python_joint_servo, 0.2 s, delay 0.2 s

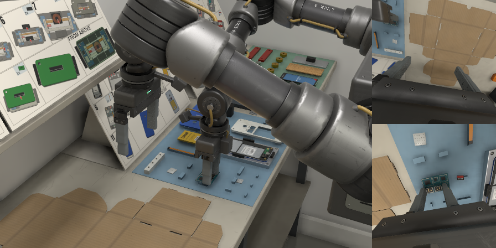R joints 99 6 -116 106 -63 2 6, 454 -63 21, 0 0 -100, 3 -100 0, 40. L joints 120 17 -114 96 -73 27 167, 538 147 215, 0 0 -100, 0 100 0, 110. Torso joints 702. Base. Camera 17 1048 823, 36 -79 -49, -90 -43 4
right.servo_j([1.728, 0.106, -2.033, 1.850, -1.103, 0.033, 0.111])
right.gripper.move(0.040)
left.servo_j([2.095, 0.293, -1.985, 1.676, -1.268, 0.472, 2.921])
left.gripper.move(0.110)
torso.move(0.702)
base.move(0.000, 0.000, 0.000)

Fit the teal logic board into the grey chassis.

right.servo_j([1.735, 0.107, -2.028, 1.853, -1.107, 0.040, 0.113])
right.gripper.move(0.027)
